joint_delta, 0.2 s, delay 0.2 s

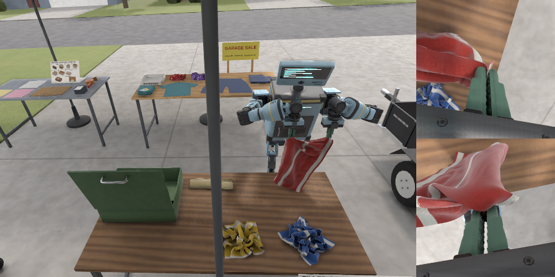R joints 116 28 -72 100 -78 111 -105, 434 -112 392, 2 0 -100, 2 -100 0, 6. L joints 116 28 -71 100 -78 111 -104, 433 113 393, 2 0 -100, 1 100 0, 2. Torso joints 480. Base. Camera 1730 -520 1265, -83 -6 -56, -4 100 -5

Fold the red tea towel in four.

R419489501461469500465498 L421489498462467500465498 T523 B500500500
